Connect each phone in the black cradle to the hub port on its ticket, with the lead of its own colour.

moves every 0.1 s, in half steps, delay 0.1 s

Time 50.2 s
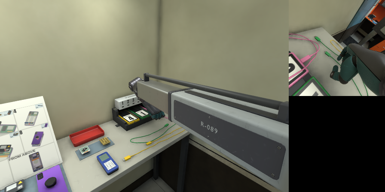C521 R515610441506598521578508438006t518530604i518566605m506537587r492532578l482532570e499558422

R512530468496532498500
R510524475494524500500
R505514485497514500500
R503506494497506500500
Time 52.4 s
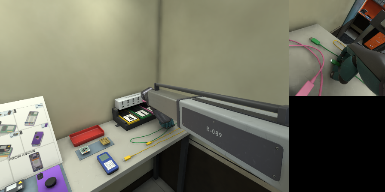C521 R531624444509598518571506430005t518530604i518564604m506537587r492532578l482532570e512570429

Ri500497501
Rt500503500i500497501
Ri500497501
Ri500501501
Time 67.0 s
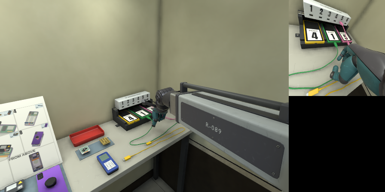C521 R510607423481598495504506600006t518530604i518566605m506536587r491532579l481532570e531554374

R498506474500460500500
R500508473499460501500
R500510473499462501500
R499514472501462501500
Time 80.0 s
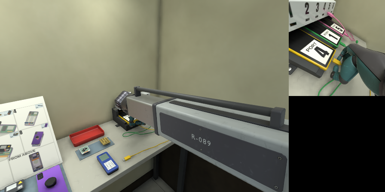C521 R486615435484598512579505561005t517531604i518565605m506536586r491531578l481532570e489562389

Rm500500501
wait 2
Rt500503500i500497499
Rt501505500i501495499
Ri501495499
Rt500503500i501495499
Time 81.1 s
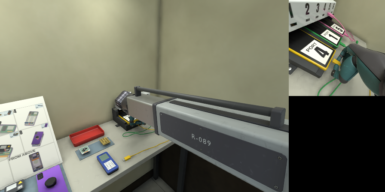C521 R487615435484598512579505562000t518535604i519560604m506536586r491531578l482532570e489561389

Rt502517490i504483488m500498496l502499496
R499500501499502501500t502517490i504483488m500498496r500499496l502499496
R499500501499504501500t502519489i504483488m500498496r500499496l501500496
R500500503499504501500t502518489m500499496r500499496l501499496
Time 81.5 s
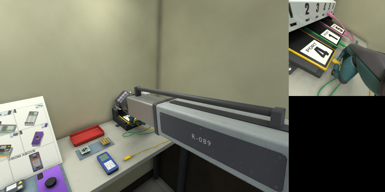C521 R487615435484598511579506561000t518536603i519558603m507534581r492530574l483531565e489561389

R498500504499504501500m500499496r500499496l501499496
R498500504499504501500m500499496r500499496l501500496
R497502503499504501500t503518488m500499496r500499496l500500497
R496502504500504500500m500499496r500499496
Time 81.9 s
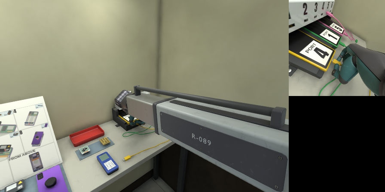C521 R486615435483598511581507558000t517537603i519558603m507532577r492528569l484530560e488561390

R494502505500504500500m500499496r500500496l500500498
R495502507
R494502508499502501500m500500497r500500497l500501499
R494502508500502500500
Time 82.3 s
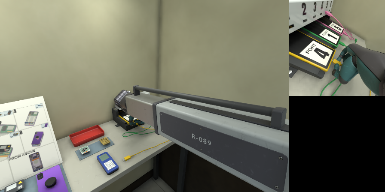C521 R486615436483598512583508556000t517537603i519558603m507531572r492528566l483531557e487561391

R494500508
R495500507500498500500m500501499r500501498
R497502508500496500500
R497502508500494500500
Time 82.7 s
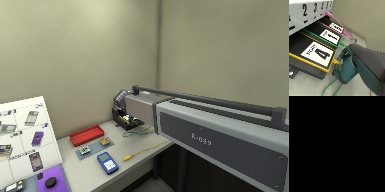C521 R486615436483598512583507556000t516537603i519559604m507532570r492528565l483531556e487561391

hold
hold
Rt504515491i503485491
R498500504t502506497i501494497
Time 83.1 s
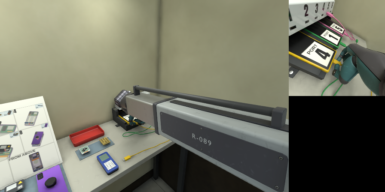C521 R486615436483598512581507558000t516537603i519559604m507532570r492529564l483531556e488561391

R500500503t500499500i500501500r500499500
Rr500499500
R501502501t500499500r500500499
Rt500499500i500500499r500501500
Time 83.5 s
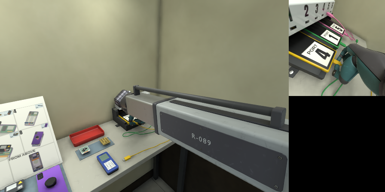C521 R486615436483598512581507558000t515536604i519561604m507532570r493528565l483531557e488561391

Rt500497501i499502500
Rt500493500i499506501m500500503r500500503l500500502
Rt501491501i499507501m500502506r499501507l500499506
Rt502495501i499504501m500501507r499501505l500499508
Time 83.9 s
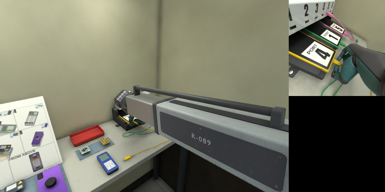C521 R486615436483598512581507558005t516529604i518566605m507533573r492529568l483531559e488561391

R501496501t502499500m500503511r499501504l499500506
R506480495r500501503l500501504
R515464487r500501503
R533456470500506500500m499501503r500501503l500501502
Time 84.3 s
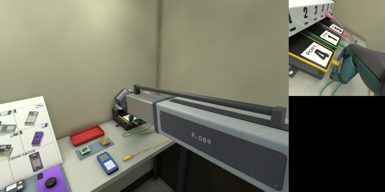C521 R487611435483598512581507558008t518528604i518567605m507535583r492530573l482531565e489558389

R549462461500512500500m499501503r499501503l500501502
R554476476501522499500r499501503l500501502
R550490498501532499500m500501502r500500503l500501505
R546498512501538499500r500500502l500501502
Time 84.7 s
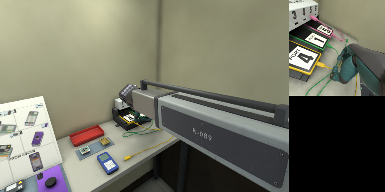C521 R497606430485598515589506545008t518528604i518567605m506536586r491531577l482532568e495553386

R543502518501540499500m500500501l500500502
R540502518503538497500l500500502
R539502519503538497500l500500501
R542502519501538499500l500500501
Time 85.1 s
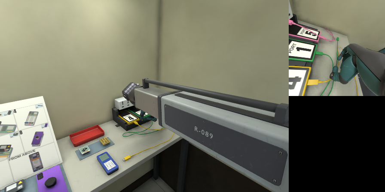C521 R506606433491597521598505518008t518528604i518567605m506536587r491531579l482532570e497554393

R540504520501538499500
R539502519503538497500
R539502519503538497500
R539502519501538499500
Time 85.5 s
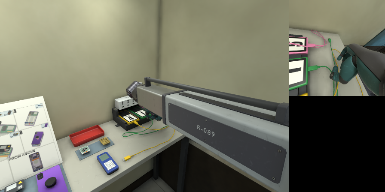C521 R515606437498597525599504490008t518528604i518567605m506536587r491531579l482532570e499555402

R540504520501538499500
R540504520501538499500
R540504520501538499500
R542504519503538497500
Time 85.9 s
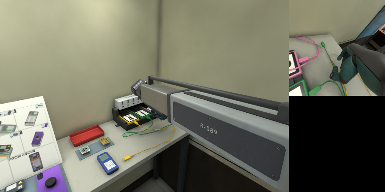C521 R524607441506597525593504463008t518528604i518567605m506536587r491531579l482532570e504556413

R542506519503536497500
R542508519501536499500
R541510522503538500500
R544514522503538500500
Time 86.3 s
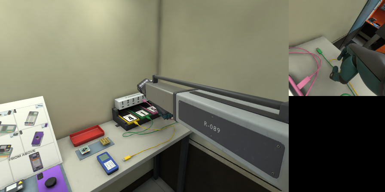C521 R534609446515596525577505436008t518528604i518567605m506536587r491531579l482532570e510558423

R546520524501538499500
R548526524501536499500
R548530524503534497500
R539526519501528499500
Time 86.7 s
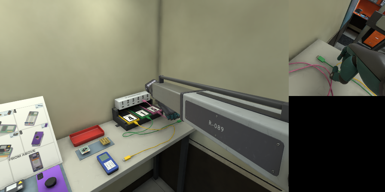C521 R543614450521595522560505420008t518528604i518567605m506536587r491531579l482532570e520563435

R528518516501520499500
R515508508500510500500
hold
hold
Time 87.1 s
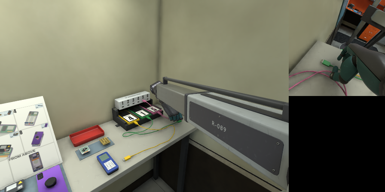C521 R547616452523595520553505415008t518528604i518567605m506536587r491531579l482532570e523565439

R500500500
R503502503
R512512511
R523522517
R525530518
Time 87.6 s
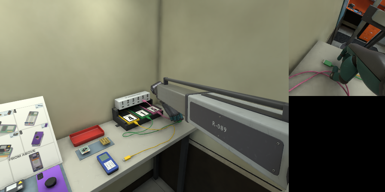C521 R549619453523595520553505415008t518528604i518567605m506536587r491531579l482532570e525567441

R521532514
R512528508
R506524503
hold
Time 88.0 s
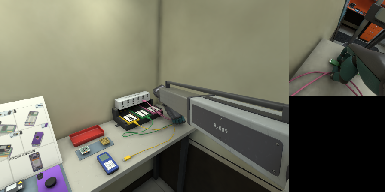C521 R552624455523595520553505415008t518528604i518566604m506536587r491531579l482532570e528572443

R500512503
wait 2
Rt500502500i500500502
Rt500505500i500497502
hold
Ri500497501
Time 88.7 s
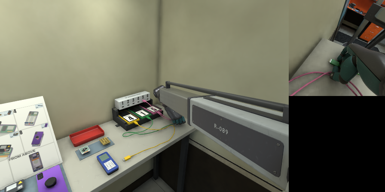C521 R552624455523595520553505415005t518530604i518564603m506536587r491531579l482532570e528572443

Rt500504500i500497501
Ri500497501
Ri500497501
Rt500501499i500499500r500500499
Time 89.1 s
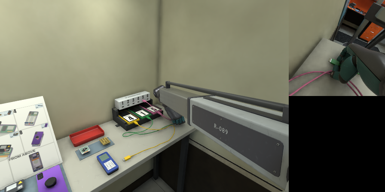C521 R552624455523595521553506415001t518532604i519560604m506536587r491531579l482532570e528572443

Rt500504498i501497499m500499497r500499497l501500498
Rt500507497i501495498m500498496r500499496l502499496
Rm500498496r500499496
Rm500498496r500499496l502499496
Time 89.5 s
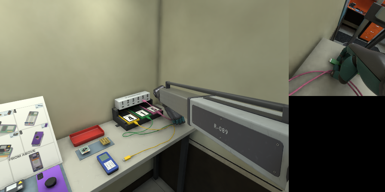C521 R552624455523595521553506415000t518534603i519560603m506535583r491530576l483531566e528572443

Rm500498496r500499496l501499496
R500508500500502500500m500499496r500499496l501499496
Ri501494498m501499496r500499496l501499496
R500508500500500500500m501499496r500499496l501500497
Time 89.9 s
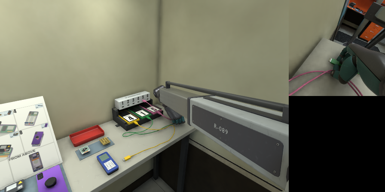C521 R552624455523595521552506415000t518534604i519560603m506533579r492529572l484530562e528572443

R500504500t500506497m500499496r500499496
R500492500m500499496r500499496l500500498
R500472500500496500500m500499496r500499496l500500498
R499444501500488500500t500505497r500500496
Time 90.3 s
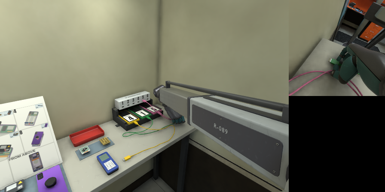C521 R552622455523595521553506416000t518534604i519561604m507532574r492528568l484530558e528570442

R494428500500480500500t500503498i500495498m500501498l500501500
R479434495500470500500t500502498i500496498m500501500r500501499l500501502
R461450492500464500500t500503498i501495498m500501502r500501499l500501503
R445468490500464500500i501495498r500501500l500500503
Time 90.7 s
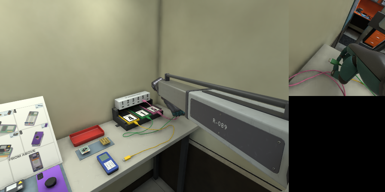C521 R548609454518595525569506428000t518534604i519561604m507532572r492529567l483531558e523558435

R437480490501464499500t500502498m500501502l500500503
R434490490501462499500m500501502
R434492490500462500500r500501500l501500503
R433492488500462500500l501500502
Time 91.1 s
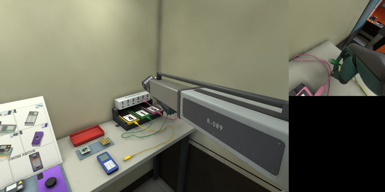C521 R534605452511595529586506449000t518534604i519561605m507533575r492529568l483531560e511555425

R433492488500462500500r500500499
R434492487500464500500m500500501
R435492488501464501500
R434492490501462501500r499500499
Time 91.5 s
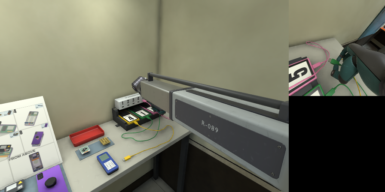C521 R519604450503595531596505474000t518534604i519561605m507533576r492530568l483531561e500554415

R434492490500462500500
R434492490500464500500
R434492490500464503500
R434492490500462503500
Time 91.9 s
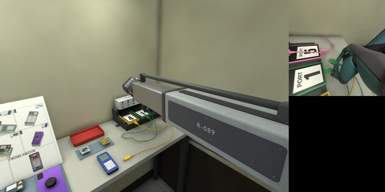C521 R504602448494595531600506501000t518534604i519561605m507533576r492530569l483531561e492552406

R435490491500462500500
R434490490500462500500
R435492491501462501500
R435492494501462501500t500503498
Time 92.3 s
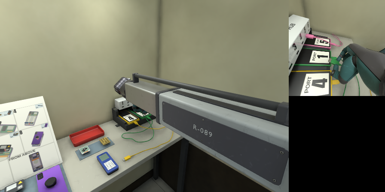C521 R490600445486595528596505529000t518534604i519561605m507533576r492530569l483531561e485550399

R436492498500464503500t500504498i501494497m500500498r500500497l501500500
R442496507500464503500t500503498i501495497l501500499
R451502517501466501500t500504498i501494497m500500498r500500496
R463506525500474500500m500500497r500500496l501500499
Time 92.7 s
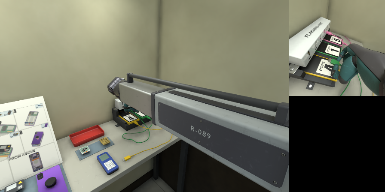C521 R476599447479595523584505555000t518534604i519561604m507533574r492529567l483531559e480550396

R476506524500480500500t500505497i501493496r500500496l501500499
R489504515i501494497m500499497l500500499
Rt500504498m500499499
Rt500503498i501496498m500500501r500500499l501500502
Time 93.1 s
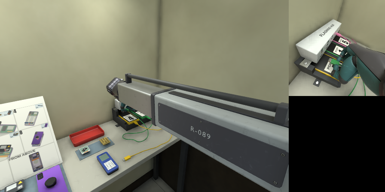C521 R473600449478595521580505560000t518534604i519560604m507533571r492529565l482530558e479550399

Rm500500503r500500501l501501503
R501500504m500501504r499500502l501501504
R495500513501500501500r499500502
R489500521
